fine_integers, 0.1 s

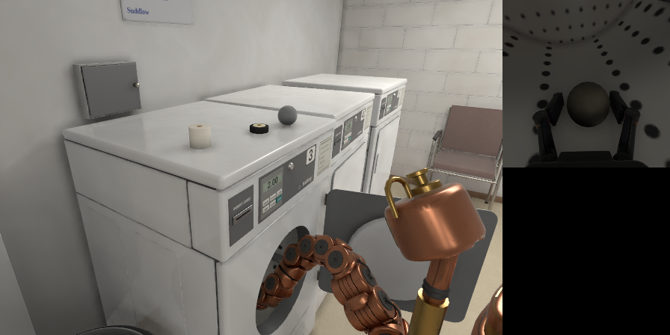R 723 214 344, 88 14 -45, 15 -99 -1, 76. Camera -223 728 1364, 76 -54 -37, -58 -82 0
72256,21400,34365,-25959,-1857,-15983,7624

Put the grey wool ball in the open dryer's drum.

69187,20502,36453,-25486,-1225,-14982,9600
